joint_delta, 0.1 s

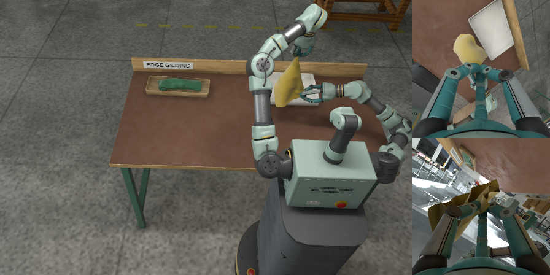R joints 67 39 -54 109 -94 54 47, 516 2 223, 19 93 -32, -98 15 -13, 1, tips 0 -9 148, 4 6 146, -6 7 148. L joints 136 12 -98 65 -108 121 10, 543 64 439, 34 0 -94, 94 -1 34, 0, tips 0 4 146, 9 -6 147, -6 -5 146. Torso joints 268. Base. Camera -730 432 1360, 64 2 -77, 4 -100 1

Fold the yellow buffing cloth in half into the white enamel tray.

R533506479502470524519515t500520488i481485485m523483481 L489516507533495484526511t500483490i481512486m518512486
